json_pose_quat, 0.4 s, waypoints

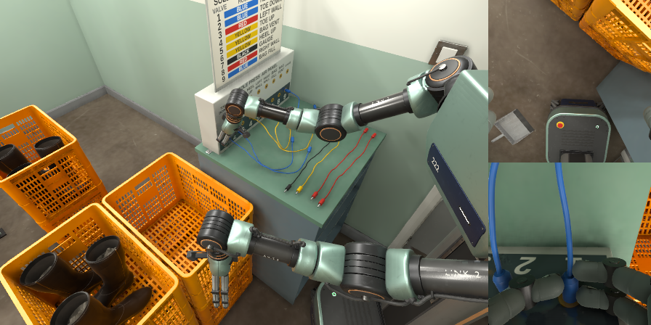R 660 -465 71, 20 -27 -94, 58 81 -11, 7, tips 0 -13 129, 12 10 130, -12 12 130. L 617 82 54, 0 0 -100, 0 -100 0, 126, tips 0 75 145, 12 -74 147, -12 -74 147. Base. Camera 527 388 823, 6 -69 -72, -100 -7 -2
{"right": {"position": [0.660, -0.465, 0.071], "rotation": [0.139, 0.295, 0.940, -0.101], "gripper": 0.007, "thumb": [0.000, -0.013, 0.129], "index": [0.012, 0.010, 0.130], "middle": [-0.012, 0.012, 0.130]}, "left": {"position": [0.617, 0.082, 0.054], "rotation": [0.001, -1.000, -0.001, 0.002], "gripper": 0.126, "thumb": [0.000, 0.075, 0.145], "index": [0.012, -0.074, 0.147], "middle": [-0.012, -0.074, 0.147]}, "base": [0.000, 0.000, 0.000]}

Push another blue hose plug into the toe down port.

{"right": {"position": [0.640, -0.452, 0.093], "rotation": [0.140, 0.320, 0.932, -0.099], "gripper": 0.019, "thumb": [0.000, -0.019, 0.130], "index": [0.012, 0.017, 0.130], "middle": [-0.012, 0.017, 0.130]}, "left": {"position": [0.615, 0.083, 0.055], "rotation": [0.001, -1.000, -0.001, 0.001]}}
